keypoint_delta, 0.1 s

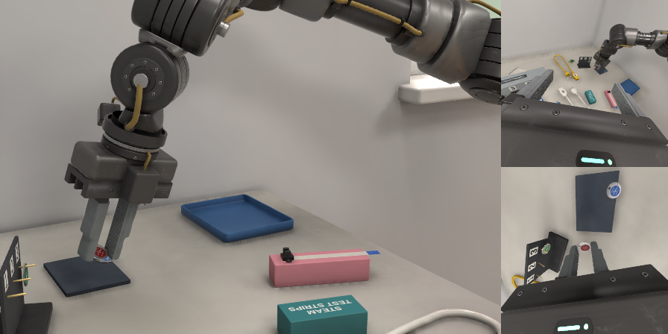R -170 299 751, -31 95 2, 70 22 68, 24. L 241 4 542, -92 34 17, 19 1 98, 110. Base. Camera 364, 0 26 97, 100 0 0

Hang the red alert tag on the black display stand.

R515494489477487498461490495 L500500500 B500500500
